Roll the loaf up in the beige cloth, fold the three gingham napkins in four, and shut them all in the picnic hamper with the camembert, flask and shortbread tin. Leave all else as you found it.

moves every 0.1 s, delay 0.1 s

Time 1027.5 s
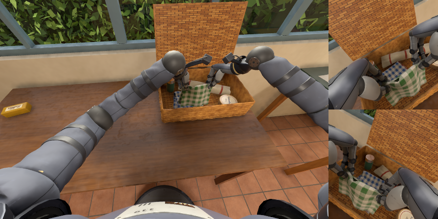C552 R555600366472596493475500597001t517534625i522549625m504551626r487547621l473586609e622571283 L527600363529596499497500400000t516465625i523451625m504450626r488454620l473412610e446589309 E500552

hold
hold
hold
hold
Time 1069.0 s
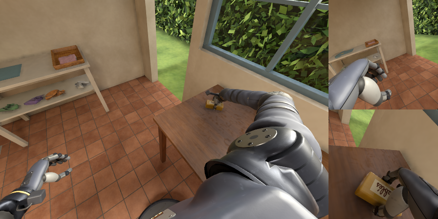C548 R596671415500600500527500596052t515510624i524577625m506577625r490540566l479539559e597578325 L406628291521585548547534419030t515476624i521430626m504431625r487430622l473428609e377574177 E465548

Rt502530494i499488498m500487496r500500497l501500497
Rt502530494i499484498m499484496r500500497l501500498
Rr500500497l501501498
Rr500500497l500500498
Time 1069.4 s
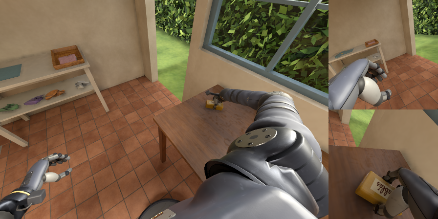C548 R596671415500600500527500596049t516513624i524577625m506577625r490540562l479539556e597578325 L406628291521585548547534419030t515476624i521430626m504431625r487430622l473428609e377574177 E465548

Rr500500497l500500498
hold
Rr500501498l500501498
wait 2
Rr499501498l500501499
